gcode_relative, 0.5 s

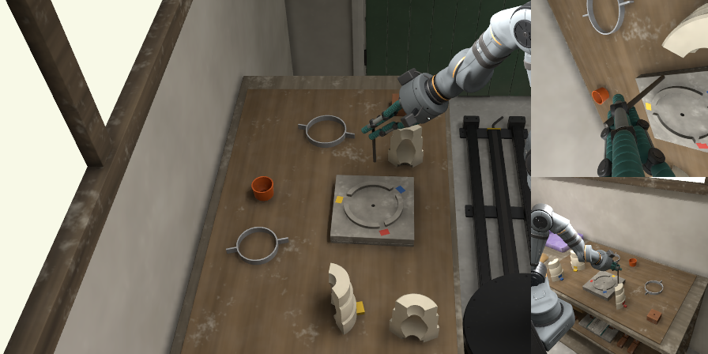R 513 -84 198, 70 -12 -70, -69 -38 -62, 13. Base. Camera 493 1037 1290, 18 -65 -74, -98 -13 -12

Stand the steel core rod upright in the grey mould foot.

G91 G1 X-7.0 Y103.4 Z-20.0 A-0.7 B-2.6 C11.9 S0.5
